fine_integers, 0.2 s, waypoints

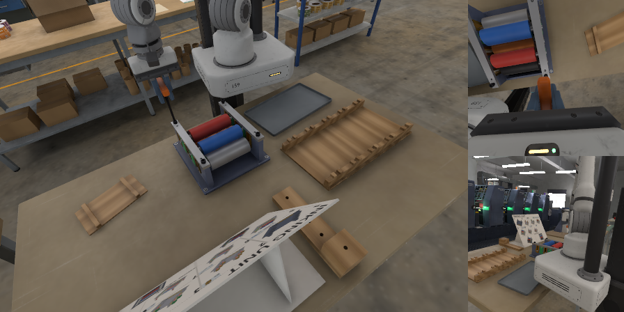R 278 -285 200, -1 0 -100, 11 -99 0, 17. Base. Camera 893 -272 552, -66 17 -73, 35 93 -9
27826,-28465,19971,-31354,-1711,100,1705,0,0,0

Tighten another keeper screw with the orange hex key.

27827,-28463,19755,-30591,-7132,103,0,-6,0,0
